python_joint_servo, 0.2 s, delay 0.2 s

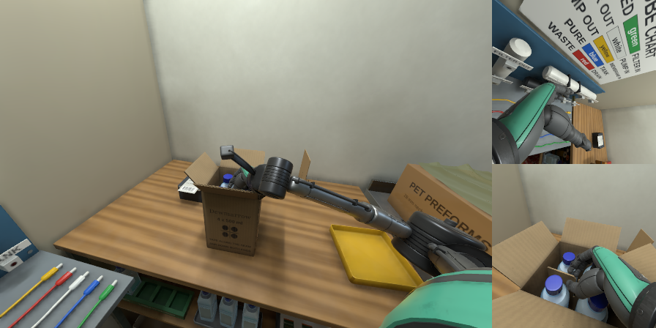R joints 49 60 -40 133 30 -82 100, 512 -180 196, 42 37 -83, 81 -57 15, 13, tips 15 33 124, 24 60 125, 6 61 125, -10 40 70, -22 39 59. L joints -7 28 93 131 96 -99 86, 248 481 343, 75 -66 -7, -58 -70 43, 96, tips 15 12 123, 21 -106 124, 4 -106 125, -13 -107 122, -28 -104 102. Torso joints 265. Base. Head -25 22. Camera 130 -38 497, 80 -39 -46, -42 -91 4
right.servo_j([0.852, 1.045, -0.699, 2.325, 0.523, -1.430, 1.751])
right.gripper.move(0.013)
right.move_thumb(0.015, 0.033, 0.124)
right.move_index(0.024, 0.060, 0.125)
right.move_middle(0.006, 0.061, 0.125)
right.move_ring(-0.010, 0.040, 0.070)
right.move_little(-0.022, 0.039, 0.059)
left.servo_j([-0.129, 0.493, 1.618, 2.278, 1.670, -1.724, 1.498])
left.gripper.move(0.096)
left.move_thumb(0.015, 0.012, 0.123)
left.move_index(0.021, -0.106, 0.124)
left.move_middle(0.004, -0.106, 0.125)
left.move_ring(-0.013, -0.107, 0.122)
left.move_little(-0.028, -0.104, 0.102)
torso.move(0.265)
base.move(0.000, 0.000, 0.000)
head.move(-0.432, 0.387)

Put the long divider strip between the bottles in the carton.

right.servo_j([0.855, 1.049, -0.691, 2.314, 0.541, -1.420, 1.739])
right.gripper.move(0.012)
right.move_thumb(0.014, 0.033, 0.124)
right.move_index(0.023, 0.060, 0.125)
right.move_middle(0.005, 0.060, 0.125)
right.move_ring(-0.010, 0.041, 0.073)
right.move_little(-0.021, 0.039, 0.059)
left.servo_j([-0.129, 0.494, 1.615, 2.281, 1.668, -1.722, 1.500])
head.move(-0.431, 0.388)
